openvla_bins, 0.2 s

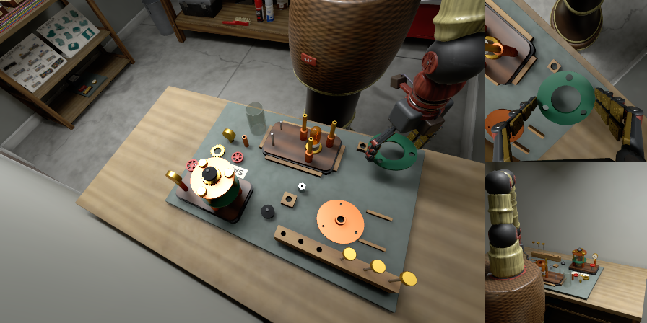R 392 -31 609, 19 49 85, 94 -35 -1, 115. Base. Camera 668, -19 -49 -85

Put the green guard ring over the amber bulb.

105 110 107 124 120 114 210 128 128 128
